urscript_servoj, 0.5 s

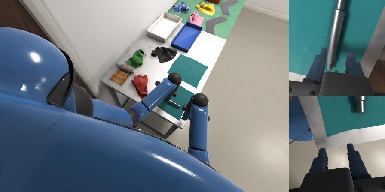R joints -23 4 100 0 -104 -64, 430 -71 77, 0 0 -100, 100 -6 0, 40. L joints -18 12 86 0 -99 -76, 493 82 61, 0 0 -100, -100 6 0, 40. Torso joints 806. Base. Head 30 64. Camera 84 31 861, 38 22 -90, 50 -87 0
servoj([-0.3931, 0.0705, 1.7399, -0.0015, -1.8139, -1.1149]) # right
rq_move(146) # right
servoj([-0.3099, 0.2173, 1.5038, 0.0050, -1.7202, -1.3199]) # left
rq_move(147) # left
set_torso([0.806])
set_base([0.000, 0.000, 0.0000])
set_head([0.5238, 1.1135])

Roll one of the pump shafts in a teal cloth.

servoj([-0.4999, 0.1398, 1.6144, 0.0013, -1.7570, -1.0075]) # right
rq_move(119) # right
servoj([-0.2538, 0.1238, 1.6281, 0.0043, -1.7532, -1.3760]) # left
